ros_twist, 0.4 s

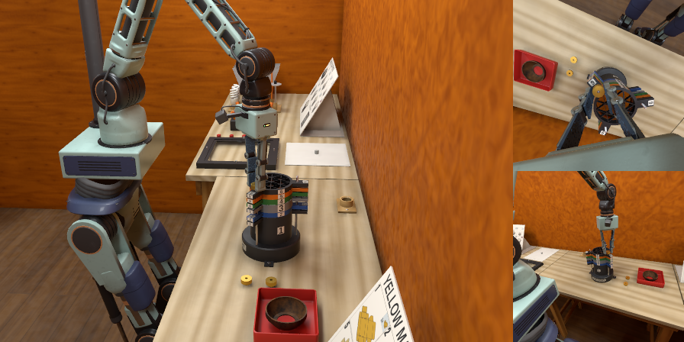R 418 -205 221, 0 0 -100, -57 82 0, 25. Base. Camera 505 -1315 718, -7 92 -39, 100 7 -1

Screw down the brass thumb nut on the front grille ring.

twist: {linear: {x: -0.001, y: 0.000, z: -0.001}, angular: {x: 0.00, y: 0.00, z: -2.01}}
gripper: {position: 0.014}
cmd_vel: {linear: {x: 0.000, y: 0.000}, angular: {z: 0.000}}
